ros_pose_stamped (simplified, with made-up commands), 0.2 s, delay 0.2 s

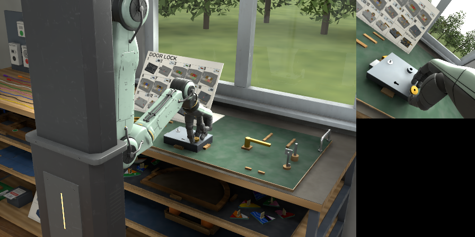R 486 -4 68, 0 -1 -100, 100 -6 0, 30, tips 19 32 148, 30 81 150, 8 81 150, -13 48 79. Base. Camera -800 -758 735, 78 51 -37, 55 -83 1
pose: {position: {x: 0.4863, y: -0.0035, z: 0.0677}, orientation: {x: 0.726, y: 0.687, z: -0.002, w: 0.002}}
gripper: {position: 0.0299}
thumb: {thumb_x: 0.0192, thumb_y: 0.0317, thumb_z: 0.1485}
index: {index_x: 0.0303, index_y: 0.0806, index_z: 0.1496}
middle: {middle_x: 0.0077, middle_y: 0.0808, middle_z: 0.1498}
ring: {ring_x: -0.0134, ring_y: 0.0484, ring_z: 0.0792}
base: {forward: 0.0000, left: 0.0000, turn_left: 0.000}

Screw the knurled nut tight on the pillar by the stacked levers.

pose: {position: {x: 0.4872, y: -0.0031, z: 0.0676}, orientation: {x: 0.533, y: 0.846, z: 0.000, w: -0.001}}
gripper: {position: 0.0302}
thumb: {thumb_x: 0.0190, thumb_y: 0.0317, thumb_z: 0.1484}
index: {index_x: 0.0304, index_y: 0.0813, index_z: 0.1496}
middle: {middle_x: 0.0077, middle_y: 0.0811, middle_z: 0.1499}
ring: {ring_x: -0.0135, ring_y: 0.0484, ring_z: 0.0793}
base: {forward: -0.0001, left: 0.0000, turn_left: 0.000}
